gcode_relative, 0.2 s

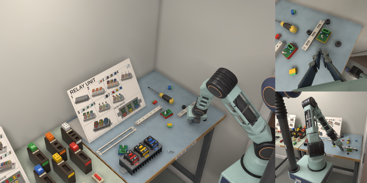R 478 -61 23, 39 -32 -86, -64 -77 0, 10. Base. Camera -357 1046 1382, 58 -49 -65, -62 -78 4

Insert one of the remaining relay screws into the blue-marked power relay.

G91 G1 X-0.3 Y-0.3 Z-0.3 A0.0 B0.0 C0.0 S7.6
